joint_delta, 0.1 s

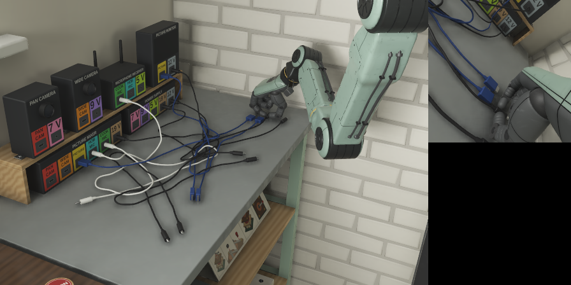R joints 58 20 91 22 -79 -53, 473 -472 -1, -2 -21 -98, 99 -11 1, 0, tips 22 42 128, 25 68 130, 8 52 86, -13 48 76. Torso joints 612. Base. Camera -47 1004 707, 39 -80 -46, -90 -45 2

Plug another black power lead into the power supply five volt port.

R500502510497487505500t500504499i501497499m500500496r500500497 B500500500
